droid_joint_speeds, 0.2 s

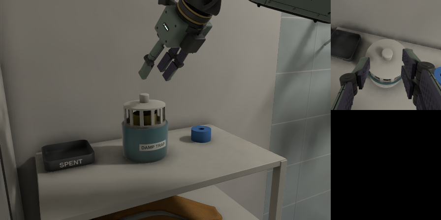R joints 62 110 -54 127 -89 78 56, 680 108 215, 67 23 -70, 34 -94 2, 46. Torso joints 570. Camera 113 299 278, 91 -34 -25, -35 -94 -1

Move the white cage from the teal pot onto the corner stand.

[-0.17, -0.05, -0.02, -0.09, -0.17, 0.33, 0.36, 0.62, -0.007]
